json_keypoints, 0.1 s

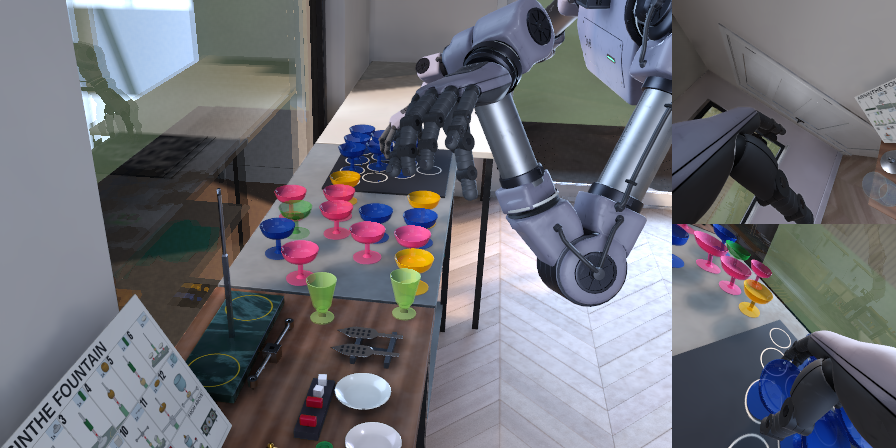R 346 -708 71, 0 0 -100, 99 17 0, 76, tips 15 2 124, 25 93 125, 5 93 125, -12 42 56, -28 39 52. L 387 465 476, 10 57 -81, -68 -56 -48, 96, tips 15 12 123, 26 -105 124, 5 -106 125, -16 -106 122, -40 -102 103. Base. Camera 470 1165 762, 3 -90 -44, -100 -3 -1
{"right": {"points": [345.7, -708.1, 191.0, 298.3, -716.0, 71.0, 393.0, -699.6, 71.1], "thumb": [15.2, 2.0, 124.2], "index": [24.7, 93.2, 125.2], "middle": [5.0, 93.2, 125.0], "ring": [-11.7, 42.2, 56.5], "little": [-27.5, 39.1, 52.2]}, "left": {"points": [374.9, 396.2, 573.4, 347.2, 432.7, 448.3, 426.0, 497.6, 503.5], "thumb": [15.0, 12.0, 123.1], "index": [25.9, -105.4, 124.4], "middle": [5.0, -106.2, 125.3], "ring": [-16.1, -106.4, 121.7], "little": [-39.7, -102.0, 103.2]}, "base": [0.0, 0.0, 0.000]}

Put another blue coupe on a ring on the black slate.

{"right": {"points": [345.9, -708.0, 191.3, 294.1, -716.6, 71.3, 397.5, -698.7, 71.4], "thumb": [15.3, -3.0, 124.2], "index": [24.7, 96.2, 125.2], "middle": [5.0, 96.6, 125.0], "ring": [-11.7, 41.4, 61.0], "little": [-27.5, 37.1, 57.2]}, "left": {"points": [374.9, 396.2, 573.5, 347.2, 432.7, 448.4, 425.9, 497.6, 503.6]}, "base": [0.0, 0.1, 0.000]}
